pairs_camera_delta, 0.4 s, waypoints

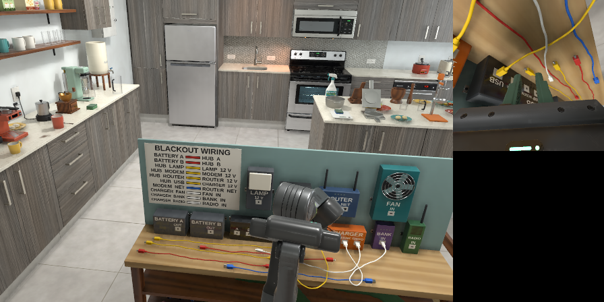R 298 368 1400, -39 66 65, -65 30 -70, 23. Base. Camera 983, 2 -92 -40

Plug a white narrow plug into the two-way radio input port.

position x=-123 y=+9 z=+38 rotation rx=+0.1 ry=-16.7 rz=-7.0 | base forward=+0 left=+0 turn_left=+0.0
